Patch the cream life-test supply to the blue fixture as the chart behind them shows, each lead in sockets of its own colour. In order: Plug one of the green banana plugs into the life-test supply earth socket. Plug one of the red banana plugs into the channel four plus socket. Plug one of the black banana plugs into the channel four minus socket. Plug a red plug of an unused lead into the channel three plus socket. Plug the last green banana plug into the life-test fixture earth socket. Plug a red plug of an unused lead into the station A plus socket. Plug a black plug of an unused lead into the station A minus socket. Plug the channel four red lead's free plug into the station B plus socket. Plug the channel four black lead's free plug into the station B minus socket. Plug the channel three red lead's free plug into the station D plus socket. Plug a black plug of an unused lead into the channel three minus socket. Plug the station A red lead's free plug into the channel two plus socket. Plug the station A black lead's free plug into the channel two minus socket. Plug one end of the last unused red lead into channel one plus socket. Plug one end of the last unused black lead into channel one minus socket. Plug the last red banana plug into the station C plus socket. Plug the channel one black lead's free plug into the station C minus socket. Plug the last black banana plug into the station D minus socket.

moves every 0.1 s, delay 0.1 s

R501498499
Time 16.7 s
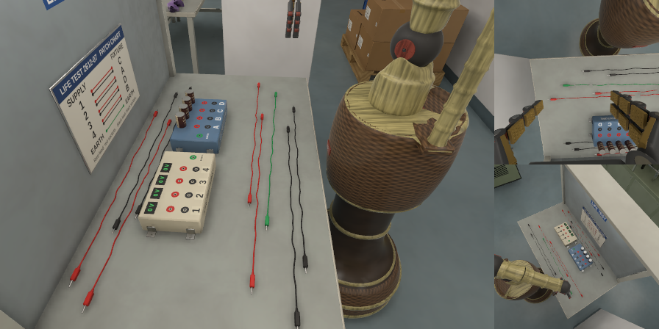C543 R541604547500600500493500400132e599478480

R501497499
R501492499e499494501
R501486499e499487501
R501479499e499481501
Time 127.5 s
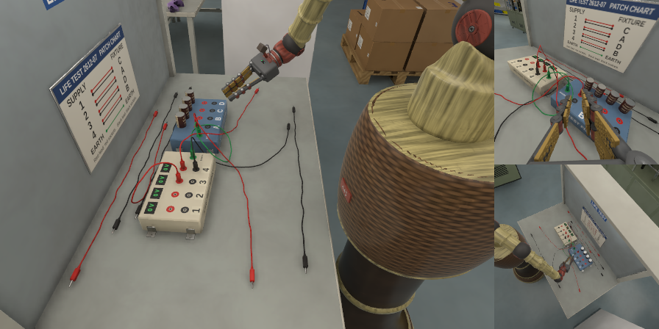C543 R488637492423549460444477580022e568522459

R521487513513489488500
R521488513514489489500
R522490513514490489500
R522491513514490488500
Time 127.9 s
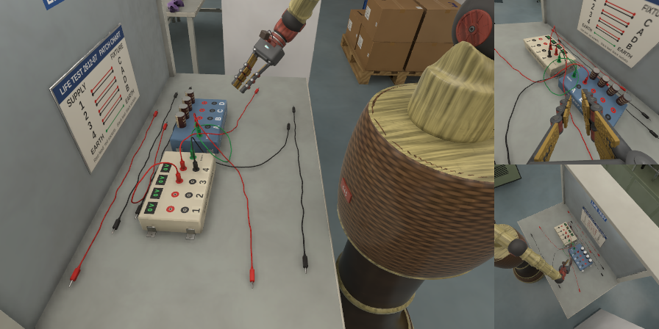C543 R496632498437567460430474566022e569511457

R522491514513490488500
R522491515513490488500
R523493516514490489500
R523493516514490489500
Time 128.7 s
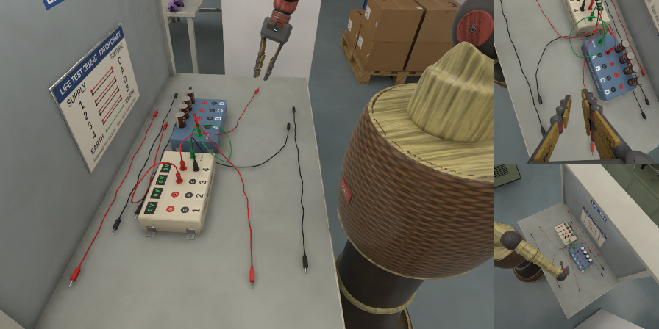C543 R515628511472594480408480534022e569496451

R525496518513490489500
R524496518513491489500
R522496517512492490500
R519496515510493492500
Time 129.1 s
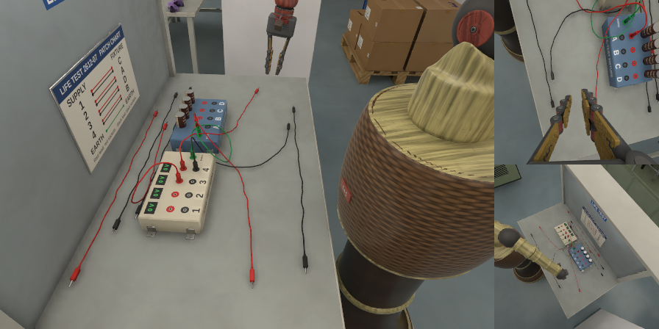C543 R526627519489599495402490519022e569492448

R517498512508494493500
R515498510506495495500
R511497508505497496500
R508497505503498497500
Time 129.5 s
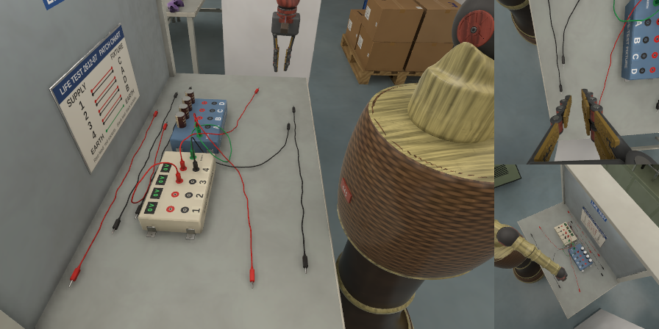C543 R533626525498600506400498509022e569491447

hold
hold
R501499499501500500500
hold
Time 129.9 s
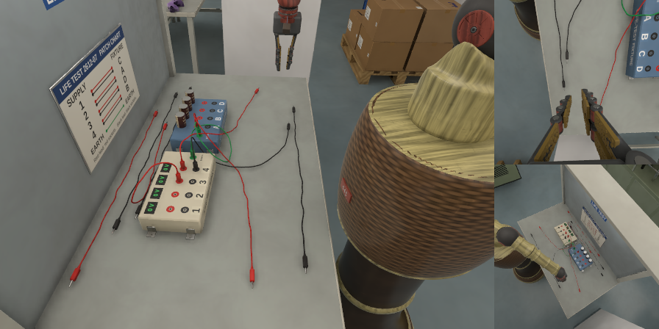C543 R534626526501600508400500508022e569491447

R501498499
B498498500
B491494500
B481487500
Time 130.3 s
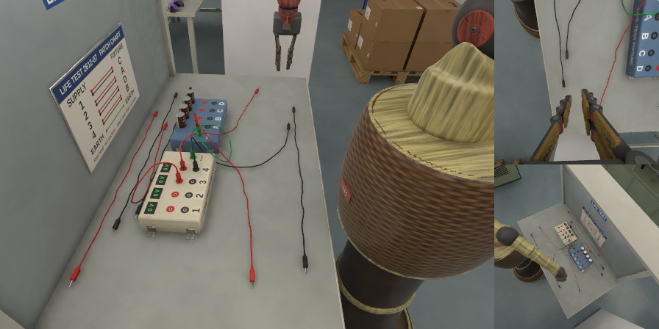C543 R534626526501600509400500508022e569491447

B473482500
B470479501
B470479501
B474482500
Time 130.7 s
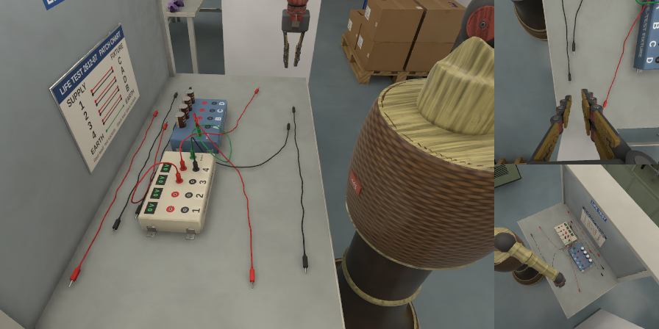C543 R544626535501600509400500508022e579491455

B482488500
hold
hold
hold
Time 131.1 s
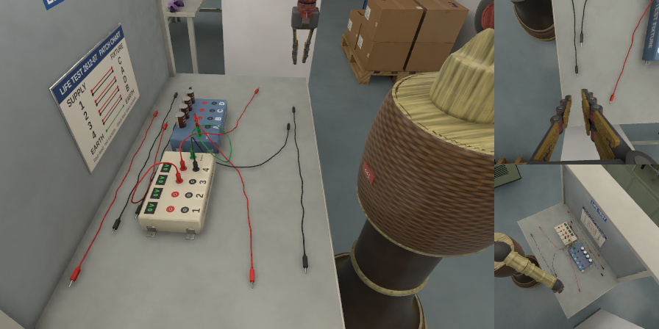C543 R551626541501600509400500507022e586490460

hold
hold
hold
hold
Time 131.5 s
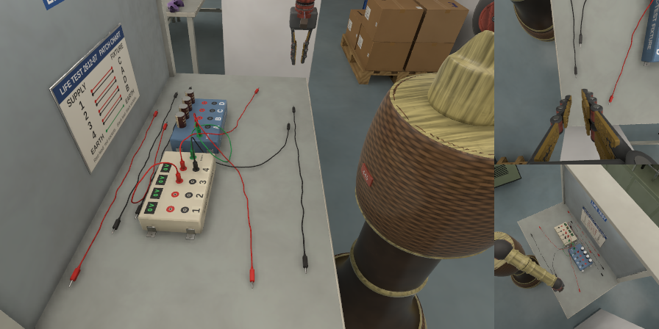C543 R550626539501600509400501507022e585491460

hold
hold
hold
hold
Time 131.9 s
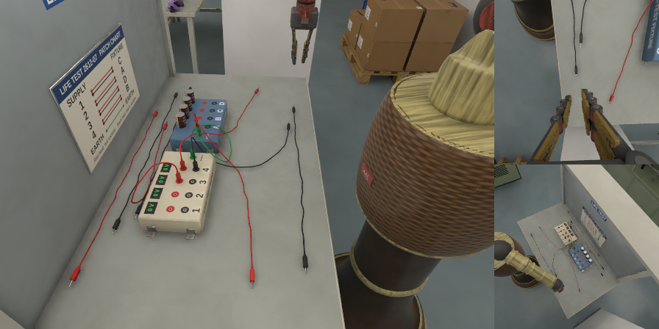C543 R550626540501600509400500507022e585491460

R502506499
R502516499
R502527498
R502534498
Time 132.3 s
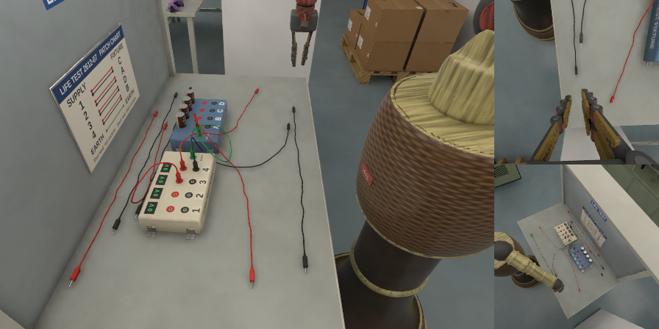C543 R551630540501600509400500507022e585493462

R502543497
R502547496
R502545494
R501539493
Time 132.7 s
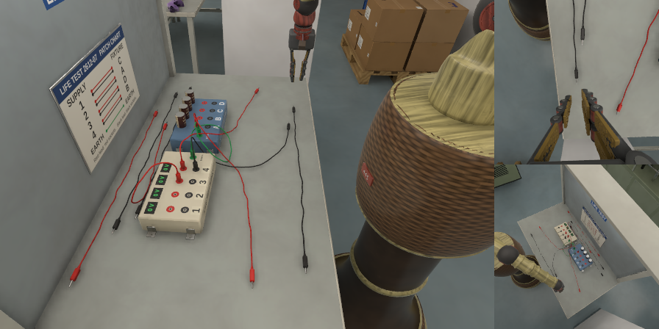C543 R551647539501600508400501507022e582504467

R501531493
R501525493
R501518495
R501513496
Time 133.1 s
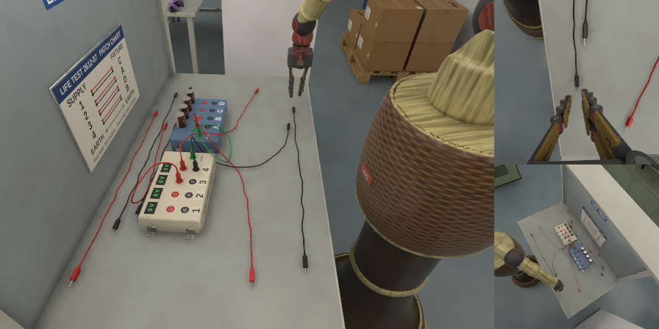C543 R551662537501600509400501507022e580514469

R501506498
hold
hold
hold
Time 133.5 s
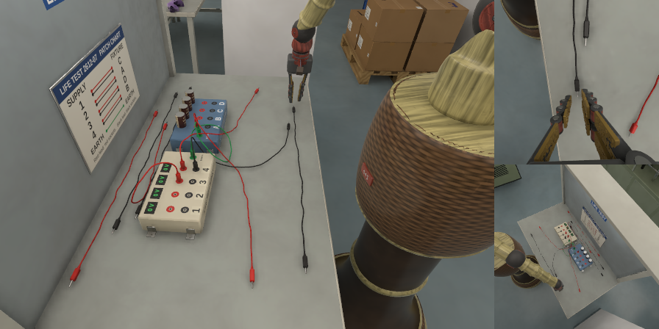C543 R551666536501600509400500507022e580516470

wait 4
R501498500
hold
hold
hold
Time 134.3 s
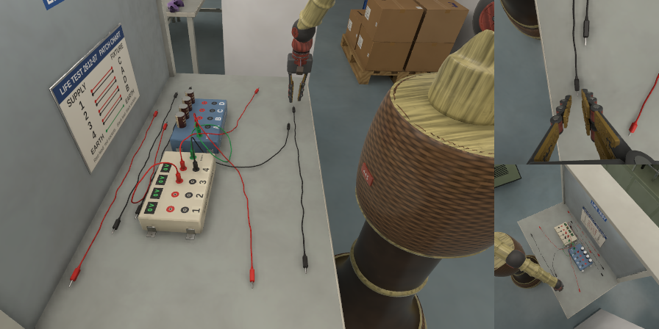C543 R551666537501600509400500507022e580516470

R500502492
R498507484
R498512481
R499515485
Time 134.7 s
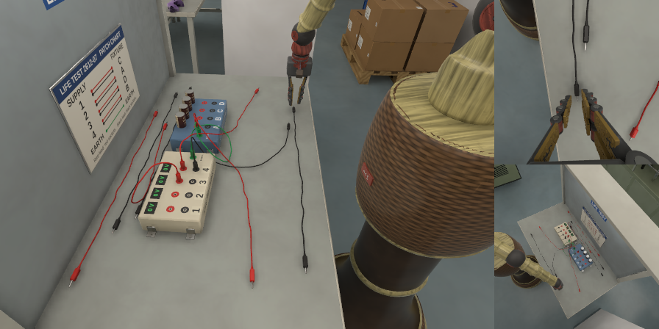C543 R550669533501600509400500508022e579517469

R500516490
R501514495
R501510498500500501500
R501507499
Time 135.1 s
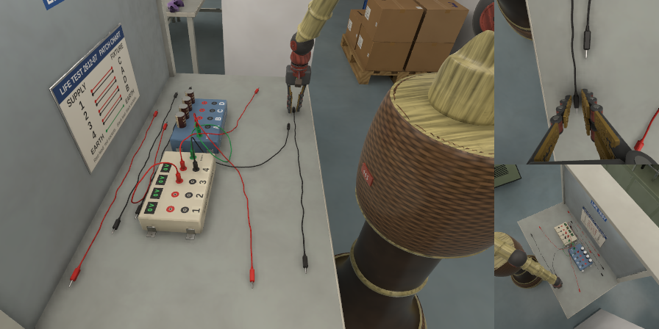C543 R550676529501600509400500507022e578521469

R501502500
R502502499500500500500
hold
hold
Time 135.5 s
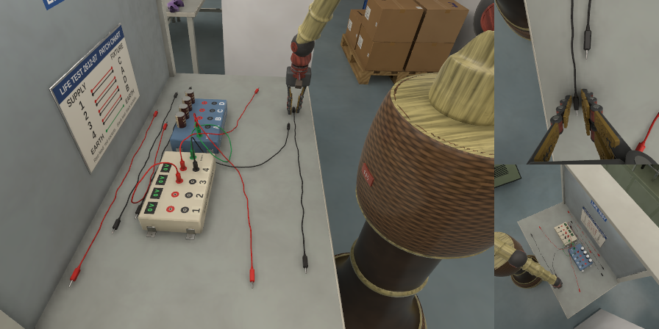C543 R550676529500600508400499507022e578522470

hold
R502501499501500499478
hold
hold
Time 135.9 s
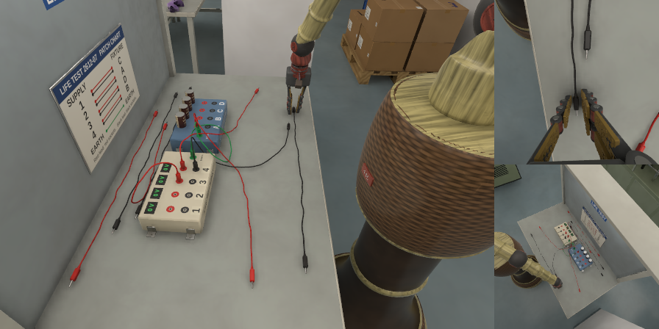C543 R550676529500600508400499507022e578522470

R501502499500500500500
R502502499
hold
hold
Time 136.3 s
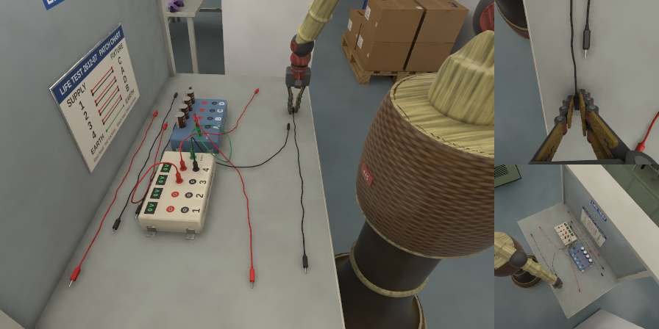C543 R549677530500600508400499507012e578522470

hold
hold
hold
hold
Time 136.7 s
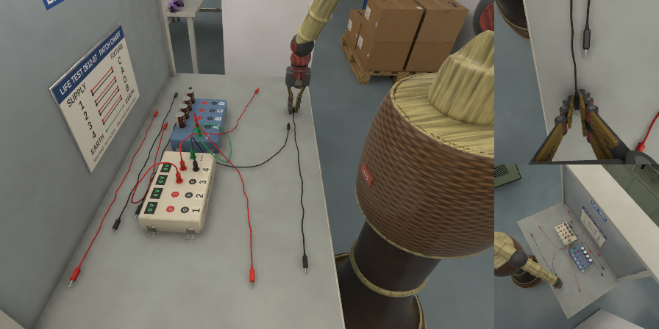C543 R549677530500600508400499507011e578522470

hold
R502491497
R500480496500501500500
R493469494497503503500e503482494
R488465490492505506500
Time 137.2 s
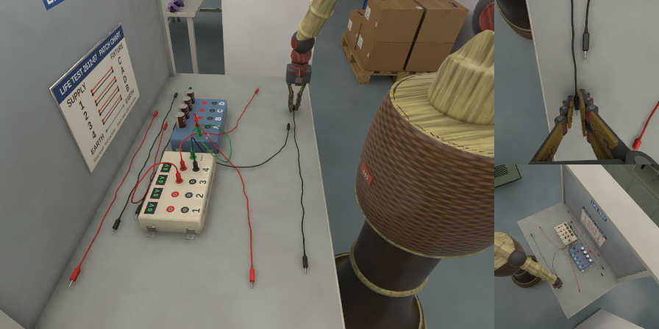C543 R549672529500600508400499508011e578519469

R483465487489508509500
R480468484487509510500
R477472482486510511500
R475475482485510512500
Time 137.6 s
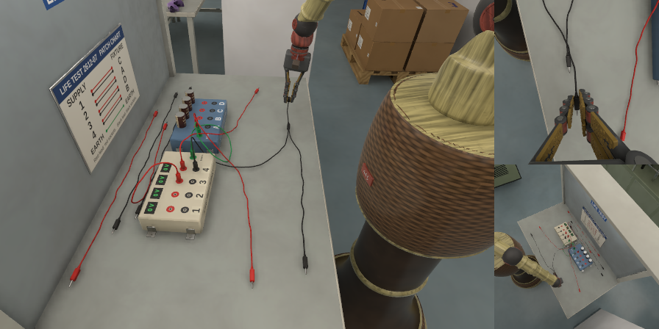C543 R541659523488599494403489520011e580511467

R474479481485510512500
R474481481486510512500
R475482481486510512500
R475483482486510513500
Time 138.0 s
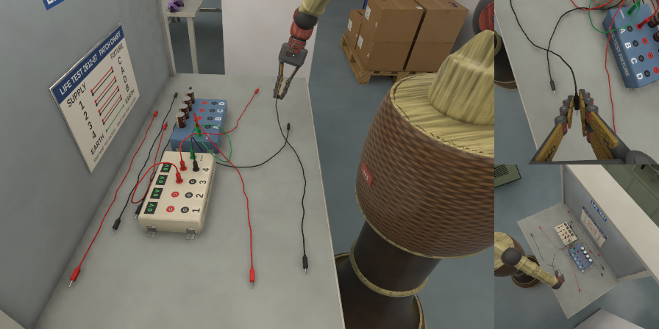C543 R531651515470593477409480537011e582509468

R475485483486510513500
R475487482486510512500
R475488482486509512500
R474488481486509512500
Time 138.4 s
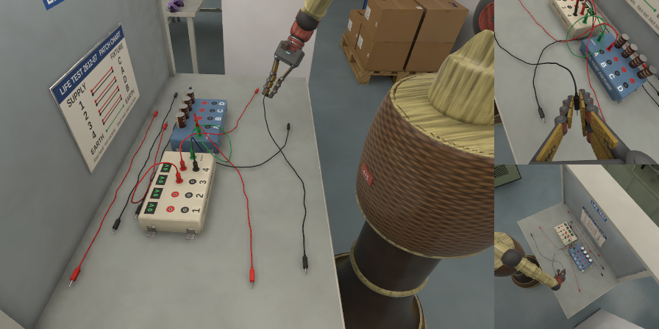C543 R520646508452581466419475553011e583510469

R474489482487510512500
R474490482487511512500
R474490481486510512500
R474491482486510512500
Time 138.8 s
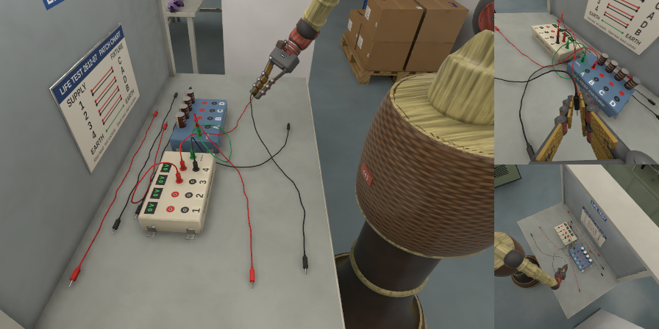C543 R509642501435565460432475569011e582514470

R473492482486510512500
R473493482486510512500
R472493482487510512500
R471494482487510512500
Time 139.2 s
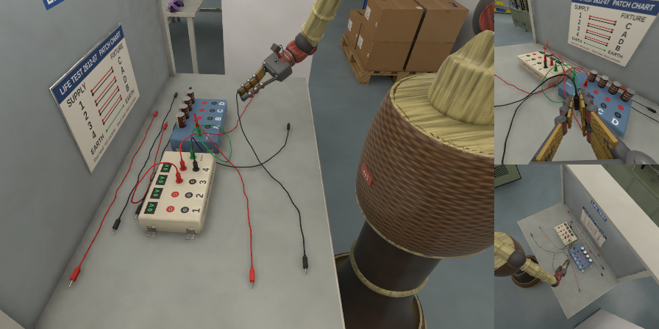C543 R497639494421545459446480582011e580521470

R469496482487511512500
R469499482486511512500
R468503483487510512500
R468507486488510511500
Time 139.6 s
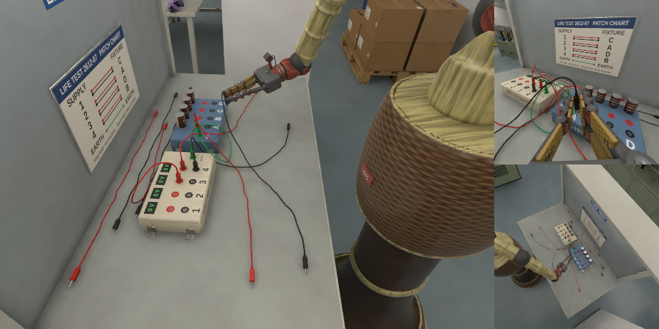C543 R484639487410524464461489591011e574529468

R470513490489509510500
R475518493491507508500
R482521496494504505500
R487520499498503502500
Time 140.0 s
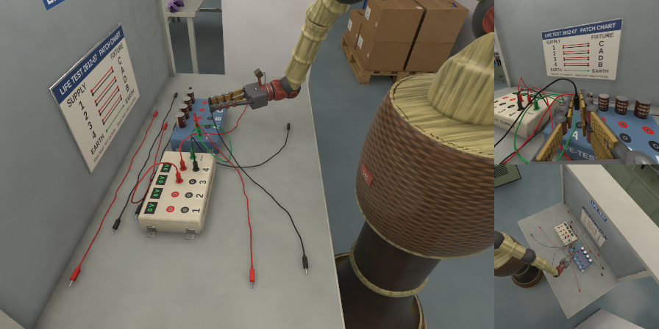C543 R472646483405508471471499596011e567545465

R492516499
R496511499
R499505499e500513496
Re501508496
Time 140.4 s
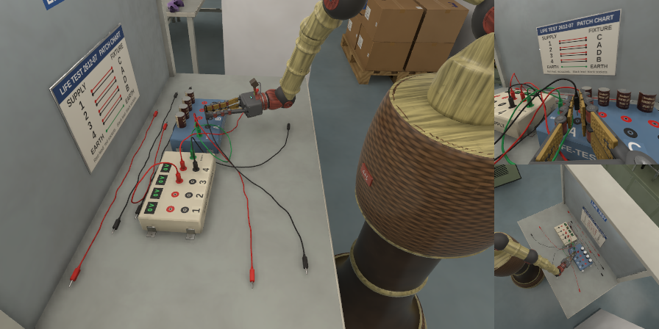C543 R468652483404507473473499596011e564554464

hold
R500497500
hold
hold
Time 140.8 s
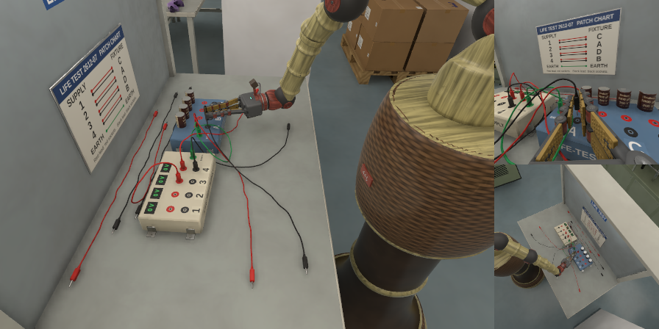C543 R468653483404507473473499596011e564555463

hold
hold
R502501498
R501505498
R501506499
